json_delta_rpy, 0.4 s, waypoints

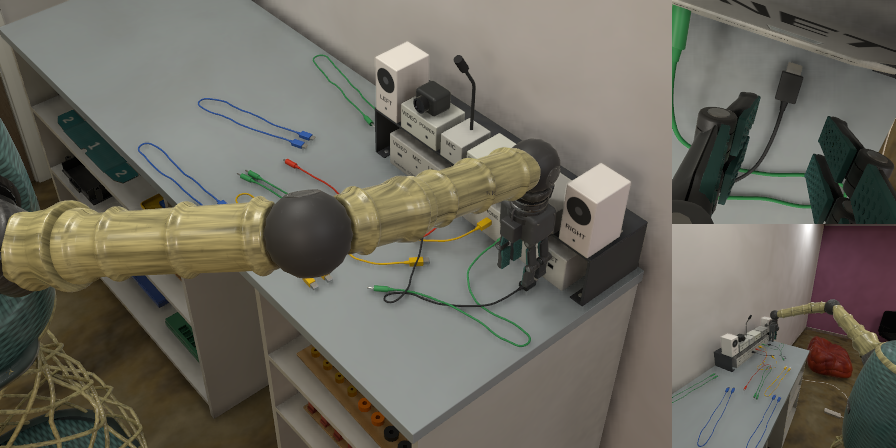R 801 -644 929, 2 1 -100, -4 -100 -1, 46. Base. Camera -214 -1402 2202, 45 57 -68, 76 -65 -4

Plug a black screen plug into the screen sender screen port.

{"arm": {"position": {"x": 0.2, "y": -2.3, "z": -12.0}, "rotation": {"roll": -0.3, "pitch": 0.1, "yaw": -0.1}}}
